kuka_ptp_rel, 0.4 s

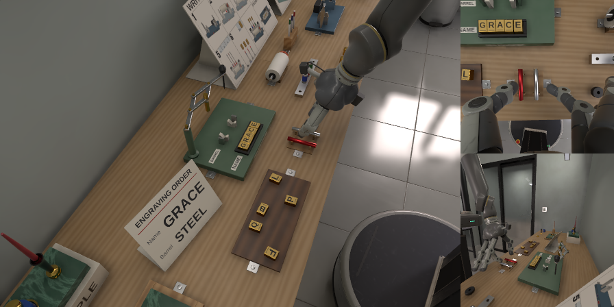R joints -5 25 5 137 38 -5 56, 512 69 922, 36 4 -93, 10 -99 -1, 55, tips 0 -49 176, 30 125 157, 0 29 178, -30 125 157. Torso joints 822. Camera 307 703 1597, 38 -49 -78, -84 -54 -6

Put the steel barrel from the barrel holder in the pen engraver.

PTP_REL {A1 7.32, A2 2.19, A3 6.75, A4 0.84, A5 -3.86, A6 -3.96, A7 0.64}
GRIP(27.1)
SET_thumb({thumb_x 0.0, thumb_y 14.2, thumb_z 0.1})
SET_middle({middle_x 0.0, middle_y -5.8, middle_z 0.1})
